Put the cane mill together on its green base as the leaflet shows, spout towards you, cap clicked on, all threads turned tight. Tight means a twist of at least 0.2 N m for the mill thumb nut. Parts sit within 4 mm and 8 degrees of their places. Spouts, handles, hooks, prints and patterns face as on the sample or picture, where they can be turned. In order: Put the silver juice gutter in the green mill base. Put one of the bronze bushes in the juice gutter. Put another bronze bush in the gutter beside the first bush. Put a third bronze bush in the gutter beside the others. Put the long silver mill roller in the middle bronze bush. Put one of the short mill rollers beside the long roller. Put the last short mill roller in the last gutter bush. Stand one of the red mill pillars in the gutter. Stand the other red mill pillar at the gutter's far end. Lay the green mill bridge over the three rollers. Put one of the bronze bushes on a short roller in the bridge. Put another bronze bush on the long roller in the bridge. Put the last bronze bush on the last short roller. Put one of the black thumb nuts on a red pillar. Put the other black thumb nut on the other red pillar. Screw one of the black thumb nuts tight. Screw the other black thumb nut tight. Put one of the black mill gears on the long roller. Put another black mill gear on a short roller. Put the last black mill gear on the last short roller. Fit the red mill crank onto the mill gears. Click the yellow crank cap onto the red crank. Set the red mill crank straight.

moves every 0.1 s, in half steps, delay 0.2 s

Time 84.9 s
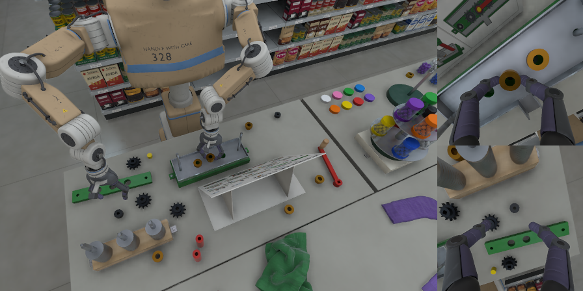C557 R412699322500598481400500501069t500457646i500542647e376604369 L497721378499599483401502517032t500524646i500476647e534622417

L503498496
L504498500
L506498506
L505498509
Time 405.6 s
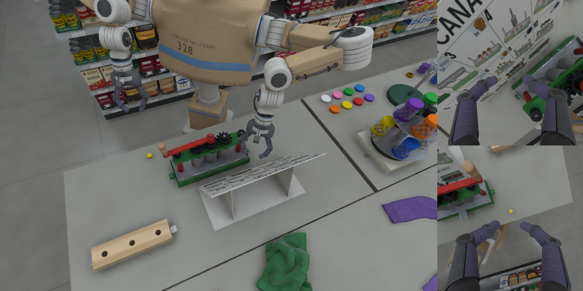C557 R432656386503596473400500491036t500474646i500526647e390573439 L541679361493597475403500526045t500531646i500470647e593589391

hold
hold
hold
hold
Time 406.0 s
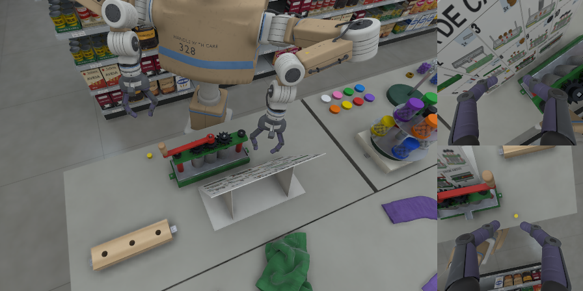C557 R437656383504596473401500486036t500474646i500526647e392573434 L547679363494597475402500521045t500531646i500470647e597589397

hold
R494530506496496500500
R488566507492494498500
R483596507489492497500
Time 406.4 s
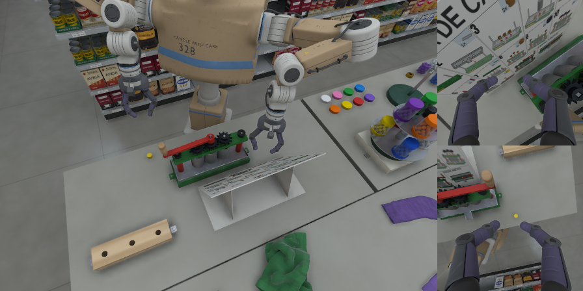C557 R436661383504596472401500484036t500474646i500526647e391574433 L547679363494597475402500521045t500531646i500470647e597589397

R481606506490492499500
R480616509490492499500
R480616509490492499500e475580475
R480618509489492497500
